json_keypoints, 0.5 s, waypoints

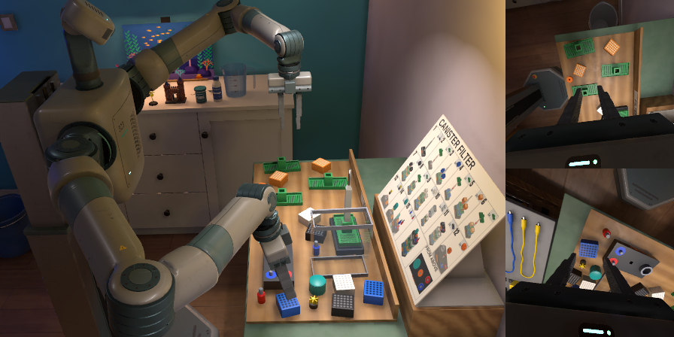R 528 -296 898, 22 7 -97, -26 96 1, 67. L 566 237 1050, 0 0 -100, 100 1 0, 38. Base. Camera 513 -1119 1720, -5 85 -52, 100 2 -5
{"right": {"points": [501.5, -304.1, 1014.8, 539.4, -338.2, 897.8, 516.4, -254.3, 898.3]}, "left": {"points": [565.8, 237.6, 1169.5, 595.2, 237.5, 1049.7, 537.6, 237.0, 1049.4]}, "base": [0.0, 0.0, 0.000]}

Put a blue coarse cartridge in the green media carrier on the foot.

{"right": {"points": [503.7, -308.6, 1001.0, 542.9, -342.8, 884.4, 519.9, -258.8, 884.6]}, "left": {"points": [566.2, 239.1, 1169.5, 595.1, 239.5, 1049.6, 537.5, 239.0, 1049.5]}, "base": [0.1, 0.0, 0.000]}
